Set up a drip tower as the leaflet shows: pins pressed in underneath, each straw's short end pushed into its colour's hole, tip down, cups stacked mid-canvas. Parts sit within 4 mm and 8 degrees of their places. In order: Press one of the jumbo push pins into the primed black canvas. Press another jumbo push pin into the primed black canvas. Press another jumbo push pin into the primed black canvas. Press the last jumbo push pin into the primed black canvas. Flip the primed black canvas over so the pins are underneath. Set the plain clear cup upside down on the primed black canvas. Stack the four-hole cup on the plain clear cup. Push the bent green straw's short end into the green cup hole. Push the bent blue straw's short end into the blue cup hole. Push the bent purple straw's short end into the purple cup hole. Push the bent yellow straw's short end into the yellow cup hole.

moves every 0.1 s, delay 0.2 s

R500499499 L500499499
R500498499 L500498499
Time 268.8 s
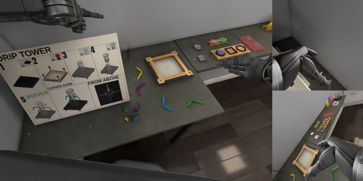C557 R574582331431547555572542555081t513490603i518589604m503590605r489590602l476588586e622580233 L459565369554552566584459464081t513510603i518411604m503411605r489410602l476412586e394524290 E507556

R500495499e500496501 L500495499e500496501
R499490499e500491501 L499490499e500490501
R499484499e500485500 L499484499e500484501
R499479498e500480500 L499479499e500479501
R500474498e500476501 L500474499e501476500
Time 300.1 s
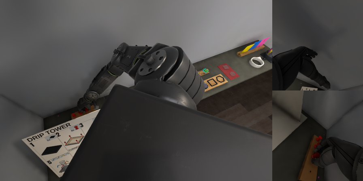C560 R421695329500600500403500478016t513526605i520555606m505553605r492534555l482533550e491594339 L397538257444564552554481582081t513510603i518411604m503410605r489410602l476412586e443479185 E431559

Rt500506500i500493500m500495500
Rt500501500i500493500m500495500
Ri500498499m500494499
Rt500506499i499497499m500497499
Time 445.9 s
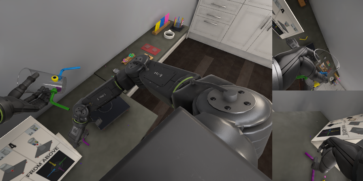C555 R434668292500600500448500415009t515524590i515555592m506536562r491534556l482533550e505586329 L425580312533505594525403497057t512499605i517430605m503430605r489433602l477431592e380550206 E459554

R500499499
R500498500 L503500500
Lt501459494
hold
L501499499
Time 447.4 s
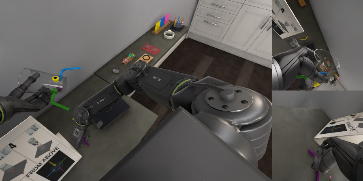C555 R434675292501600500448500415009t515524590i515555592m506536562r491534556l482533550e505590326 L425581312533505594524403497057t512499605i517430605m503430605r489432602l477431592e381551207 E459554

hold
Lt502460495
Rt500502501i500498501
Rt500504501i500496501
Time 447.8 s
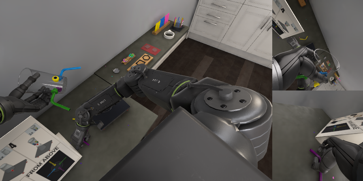C555 R434677292500600500448500415009t515524590i515555591m506536562r491534556l482533550e504592325 L425581312533505594524403497057t512499605i517430605m503430605r489432602l477431592e380551207 E459554

hold
Rt500503500i500496501
Ri500496501
Ri500496501
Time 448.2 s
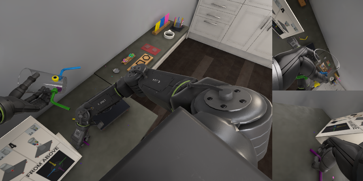C555 R434677292500600500448500415005t515527590i515552591m506536562r491534556l482533550e504592325 L425581312533505594524403497057t513500605i517430605m503430605r489433602l477431592e380551207 E459554

Rt500502500i501496501
Rt500503501i501496501
Ri501496501
Rt500501499i500498499
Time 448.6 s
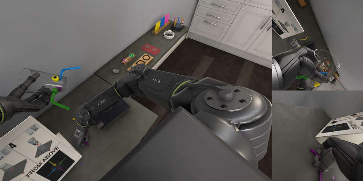C555 R434677292500600500448500415000t515529590i516547591m506536562r491534556l482533550e505592325 L425581312533505594524403497057t513500605i517430605m503430605r489433602l477431592e381551207 E459554

Rt501508495i501493495m500500498r500500498l501500498
Rt502513492i502488492m500500497
Rt502515491i502487491r500500497
Rt502514493i503486492m500500497l501500498
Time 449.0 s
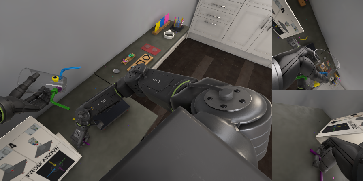C555 R434677292500600500448500415000t515530590i516545590m506536562r491534555l482533550e504592325 L425581312533505594524403497057t513500605i517430605m503430605r489433602l477431592e380551207 E459554

Rm500500497r500500498
Rr500500498l500500498
Ri503486491m500500497r500500498l500500498
hold
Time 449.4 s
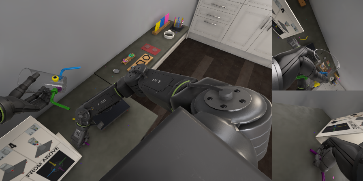C555 R434677292500600500448500415000t515532589i516545591m506536558r492534552l483533547e505592325 L425581312533505594524403497057t513500605i517430605m503430605r489433602l477431592e380551207 E459554

Rm500500497r500500498l500500498
hold
R501500500 L502500500501500501500
R501495500m500501499r500501498l500501499 L505500500505501503500
R501488501 L509500501510502506500
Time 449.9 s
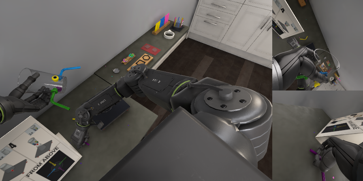C555 R434677292500600500448500415000t515532589i516545591m506536554r492534549l482533544e504592325 L425581312533505594524403497057t513500605i517430605m503430605r489433602l477431592e380551207 E459554

R502476501499501500500 L512501500514503508500
R504465503497502500500 L513502498515503508500
R509455510491505500500 L513503495516503508500
R515449519484508499500 L513504494516503508500
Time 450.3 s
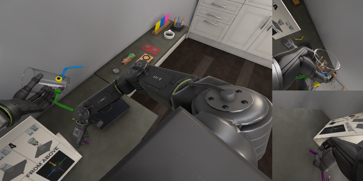C555 R434672292500600499447499415000t514532589i516545591m506537553r492535548l482534543e505589327 L428581312535496593531406485057t513500605i517430605m503430605r489433602l477431592e381554207 E459554

R518446523478511499500 L514506493516504508500
R518444524475512499500 L516508492516504509500
R515442521473513499500 L518512491515504509500
R512441518472514499500 L520515491515503508500
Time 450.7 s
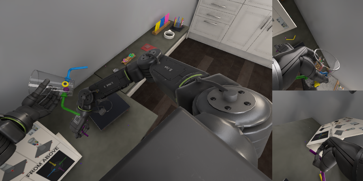C555 R439654298499598480439484423000t514532589i516545591m506537553r492535548l482534543e515583335 L433582310540482590539415466058t513500605i517430605m503430605r489433602l477431592e382564204 E459554

R510444519471515499500 L523519493514503507500
R509450524471515499500 L525522495513502507500
R510461534471515499500 L525524497511502506500
R513472543472514499500 L525523498510502505500
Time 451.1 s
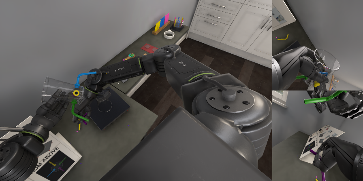C555 R443633304494586450426462444000t514532589i516545591m506537553r492535548l482534543e529581338 L440587307546471584545426450058t513500605i517430605m503430605r489433602l477431592e385577202 E459554

R515479544474513500500i503486489m500501500r500501499l500501499 L522521498508502504500
R518483537479511500500 L520519498506501504500
R519483517486507500500 L516515498505501503500
R518483500 L513512498504501502500m500511499r501506500
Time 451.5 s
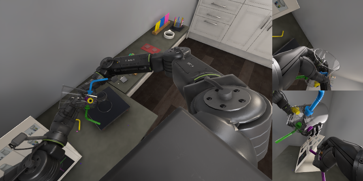C555 R447622318485566427419449471000t515532589i516545591m506538553r492535547l482535543e537582338 L448595307550465579548436441058t513500605i517430605m503430605r489433602l477431592e391590202 E459554

R512487492497501500500 L508507498
hold
hold
R500499499
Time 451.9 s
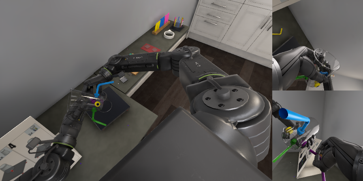C555 R452617319481559422418447480000t515532589i516545591m506538553r492535547l482535542e544582338 L452599306552463577549439438058t513500605i517430605m503430606r490433603l477431592e395596202 E459554

hold
hold
hold
L500499499
L499499499
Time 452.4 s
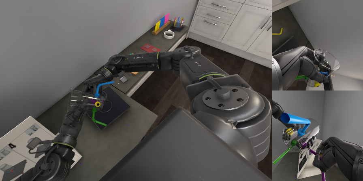C555 R452617319481559422418447480000t515532589i516545591m506538553r492535547l482535542e545581338 L452600306552463577549439438058t513500605i517430605m503430606r490433603l477431592e395596202 E459554

hold
hold
hold
R503498496495503498500
R505496493491506496500 Lt500459494m501511498r500505499
